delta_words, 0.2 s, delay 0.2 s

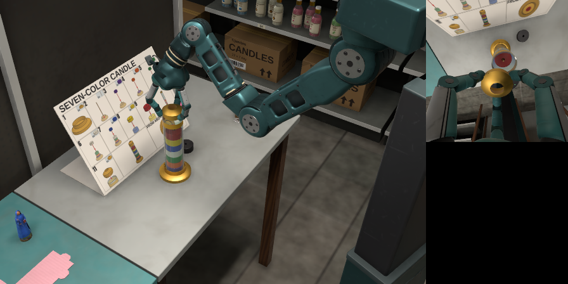R -101 851 1149, 0 100 0, 97 0 23, 51, tips 0 -34 152, 29 17 152, -29 17 152. Base. Camera 1114, 1 64 77, 100 -1 0

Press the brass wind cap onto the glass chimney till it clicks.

R right 5 down 7 away 19 cw 1 close 15t500521492i472486486m528486487 B500500500
